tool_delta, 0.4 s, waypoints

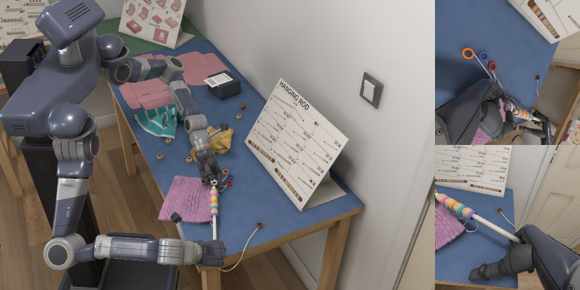R -42 1168 903, -1 90 44, 98 -7 16, 36, tips 60 -13 115, 21 42 62, 5 33 87, -10 37 59, -15 24 69. L -39 1102 1146, 2 7 -100, -39 -92 -7, 9, tips 18 -30 107, 18 -63 109, 6 -45 64, -10 -42 58, -22 -41 52. Base. Camera 1953, -1 63 78, 100 2 0

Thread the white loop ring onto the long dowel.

R500500500500500500499t500500501i500500500m500500501r499503498l502500499 L502504508498499500491t500498498i500505497m500500500r500500500l501501501 B500500500
